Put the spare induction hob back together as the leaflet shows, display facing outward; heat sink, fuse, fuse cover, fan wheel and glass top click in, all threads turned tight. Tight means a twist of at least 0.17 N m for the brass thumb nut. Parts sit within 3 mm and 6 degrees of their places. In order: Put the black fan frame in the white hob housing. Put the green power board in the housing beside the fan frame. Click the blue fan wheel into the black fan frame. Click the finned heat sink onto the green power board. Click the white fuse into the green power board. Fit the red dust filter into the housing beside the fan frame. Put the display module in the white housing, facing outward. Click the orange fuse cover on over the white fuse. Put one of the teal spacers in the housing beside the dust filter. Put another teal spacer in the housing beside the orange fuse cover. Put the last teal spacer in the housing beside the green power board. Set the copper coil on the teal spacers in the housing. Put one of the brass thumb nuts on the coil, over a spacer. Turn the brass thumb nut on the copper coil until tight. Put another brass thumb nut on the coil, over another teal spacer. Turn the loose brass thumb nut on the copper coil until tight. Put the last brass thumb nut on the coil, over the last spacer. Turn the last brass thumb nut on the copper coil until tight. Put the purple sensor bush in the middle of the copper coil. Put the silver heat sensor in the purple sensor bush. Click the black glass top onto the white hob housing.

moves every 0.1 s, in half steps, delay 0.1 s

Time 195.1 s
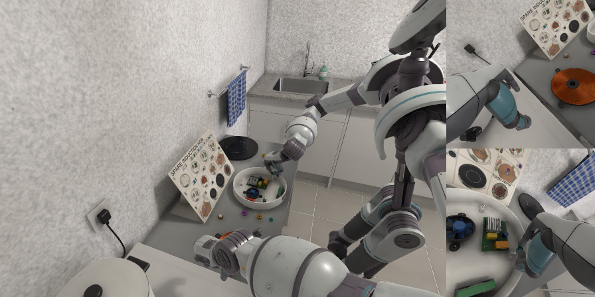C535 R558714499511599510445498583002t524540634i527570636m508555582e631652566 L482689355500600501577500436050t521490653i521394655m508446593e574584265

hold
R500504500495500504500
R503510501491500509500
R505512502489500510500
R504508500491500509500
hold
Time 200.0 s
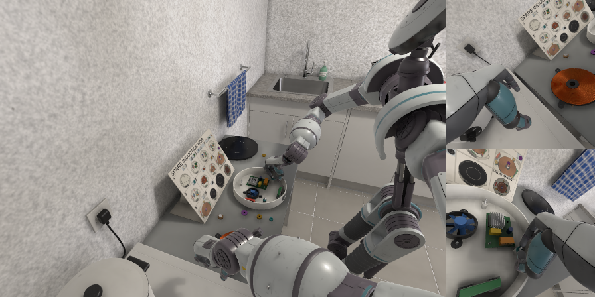C535 R559723499503600502445500584004t524539633i527572636m508556581e639653568 L482689355500600501577501436050t521490653i521394655m508446593e574584265

R500492500t501495500m500499509
R500480500t500499500m500500506
R500468500t500502500m500500504
R500462500
R500466500
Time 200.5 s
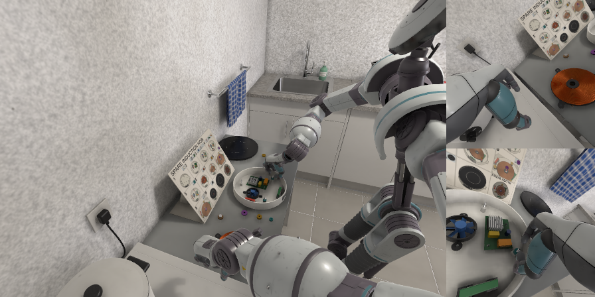C535 R559718499503600502445500584013t524534633i526581635m508554592e638652568 L482689355500600501577501436050t521490653i521394655m508446593e574584265

R501480502
hold
R500500500
hold
R499500498500498500500t500499500i500501500
R498500490500492500500e492494502
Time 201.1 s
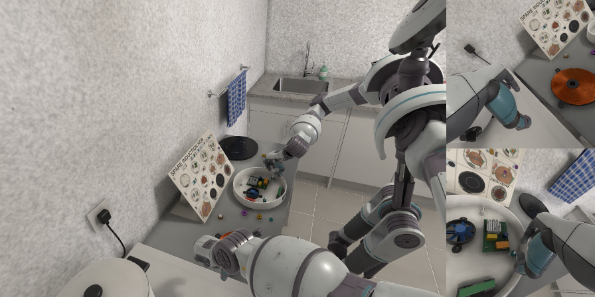C535 R559714499503600502445500583013t524535633i526582635m508554592e638651569 L482689355500600501577500436050t521490653i521394655m508446593e574584265

R494500478500484500500e487494500
R489500463500476500500e480496496
R487500453502468499500e477498493
R488500446502462499500e472498493
R489498443502460499500e473496495
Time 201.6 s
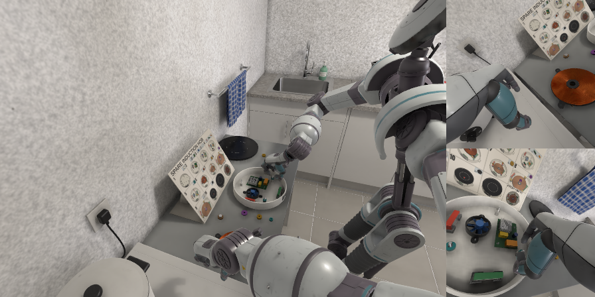C535 R557714491503600504429499571014t524534633i526582635m508554592e634650568 L482689355500600501577501436050t521490653i521394655m508446593e574584265

R488498446502462499500e476494496
R487496449500462500500e476490496
R488498450499462498500
R491498451499460498500
R489494452502460499500
